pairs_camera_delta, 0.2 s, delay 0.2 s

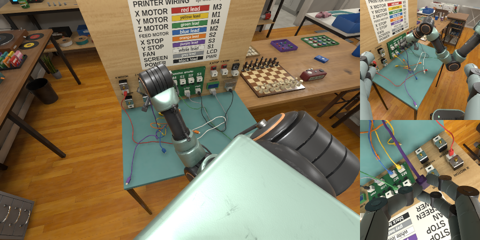R -117 -109 640, -24 -3 97, -92 -31 -23, 0, tips 0 -5 142, 12 16 148, -12 1 141. L -351 31 221, 70 -33 63, 68 57 -46, 126, tips 0 75 145, 12 -74 147, -12 -74 147. Base. Camera 746, 0 -62 -78

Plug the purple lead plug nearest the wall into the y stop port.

R: position x=+64 y=-19 z=-23 rotation rx=+10.5 ry=+12.4 rz=-15.8 thumb thumb_x=+0 thumb_y=+21 thumb_z=-13 index index_x=+0 index_y=-31 index_z=-15 middle middle_x=+0 middle_y=-4 middle_z=-2 | L: position x=+1 y=+0 z=-1 | base forward=+0 left=+0 turn_left=+0.0
